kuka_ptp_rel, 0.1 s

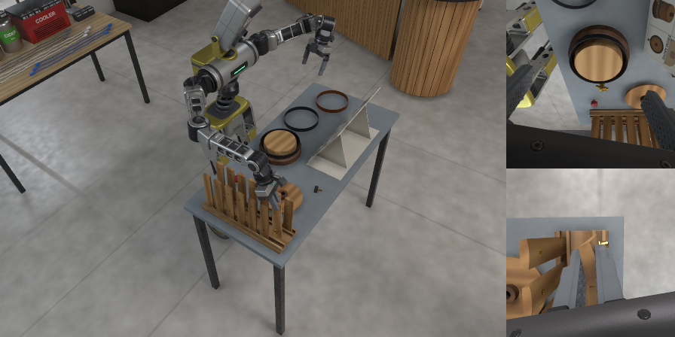R joints 97 46 -101 49 -82 67 -12, 637 -420 260, 37 3 -93, 24 -97 7, 11. L joints 93 71 -64 112 -58 106 124, 336 263 382, -11 -33 -94, 95 -31 0, 110. Torso joints 476. Base. Camera 1235 -1187 1499, -46 51 -73, 77 63 -6

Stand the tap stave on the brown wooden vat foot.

R: PTP_REL {A1 2.38, A2 0.58, A3 1.15, A4 1.07, A5 1.14, A6 2.84, A7 -8.34}
R: GRIP(0.0)
L: PTP_REL {A1 0.19, A2 -0.12, A3 0.08, A4 -0.17, A5 0.13, A6 0.22, A7 0.09}
SET_torso({t1 -1.6})
